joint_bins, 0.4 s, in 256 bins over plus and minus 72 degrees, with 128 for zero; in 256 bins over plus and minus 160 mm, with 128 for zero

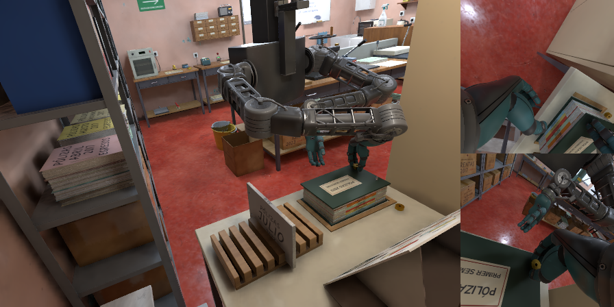R joints 78 23 -86 74 116 -93 -101, 489 -54 88, 1 0 -100, -88 47 -1, 18, tips 15 29 125, 24 62 126, 7 63 126, -10 41 66. L joints 64 25 -105 134 17 -81 -99, 342 -54 60, 80 -55 -25, 20 -14 97, 41, tips 15 -19 124, 21 -74 125, 4 -75 125, -13 -75 121. Torso joints 302. Base. Camera 918 -785 569, -78 43 -45, 54 83 -12

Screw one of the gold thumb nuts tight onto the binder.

125 138 131 140 127 145 154 5 129 141 123 127 125 126 127 125 125 128 128 126 128 128 128 128 128 128 128 108 128 128 128 128 128 128 128 128 128 128 128 128 128 128 128 128
